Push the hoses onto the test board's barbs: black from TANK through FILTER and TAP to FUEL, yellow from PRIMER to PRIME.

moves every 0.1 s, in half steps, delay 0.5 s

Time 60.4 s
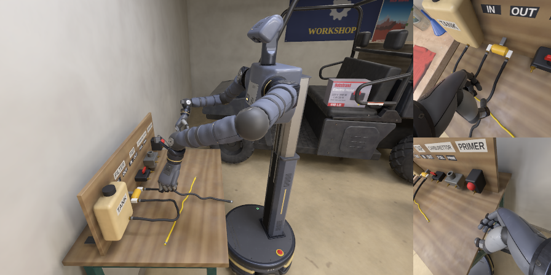C526 R465638543545564438412542479021t515529624i521565625m504565625r488565622l473568610e535602618 L462641418512592538558462573011t517471607i517434608m507456575r490460566l478461560e534555377

L556516500499558508500
L556516500501558508500
L554516502503558508500
L552516502503558508500
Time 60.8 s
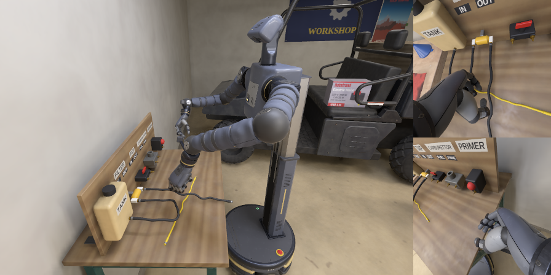C526 R465639543546564438412542479021t515529624i521565625m504565625r488565622l473568610e535602618 L475643417520594528586469542011t517471607i517434608m507456575r490460566l478461560e545554371

L552518500505558509500e539508492
L550518500505558507500e537514494
L548520501505560507500e531516495
L546518501507560507500e516508498
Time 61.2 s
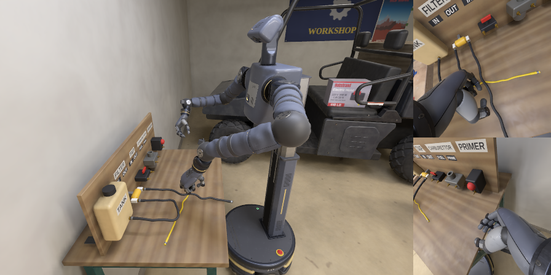C526 R465638543545564438412542479021t515529624i521565625m504565625r488565622l473568610e535602618 L488646417524596517597475501011t517471607i517434608m507456575r490460566l478461560e557555366

L542518501507560507500e510508499
L540518502507560507500e502510500
L540520502508560505500
L536518502510560503500
